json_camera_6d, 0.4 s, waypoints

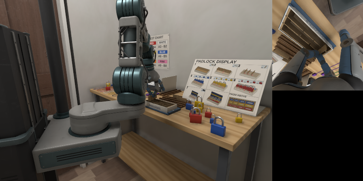R 100 26 941, 16 91 38, -63 -20 75, 0, tips 0 -6 156, 97 0 156, 0 8 157, -97 0 156. Base. Camera 1146, -4 -97 -24
{"arm": {"position": [0.100, 0.026, 0.941], "rotation": [-0.757, 0.363, -0.543, -0.633, -0.200, 0.748], "gripper": 0.000, "thumb": [0.000, -0.006, 0.156], "index": [0.097, 0.000, 0.156], "middle": [0.000, 0.008, 0.157], "ring": [-0.097, 0.000, 0.156]}, "base": [0.000, 0.000, 0.000]}

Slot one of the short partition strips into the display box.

{"arm": {"position": [0.100, 0.031, 0.943], "rotation": [-0.757, 0.364, -0.542, -0.632, -0.201, 0.748], "gripper": 0.000, "thumb": [0.000, 0.015, 0.142], "index": [0.097, 0.000, 0.156], "middle": [0.000, -0.024, 0.132], "ring": [-0.097, 0.000, 0.156]}, "base": [0.001, 0.000, 0.000]}
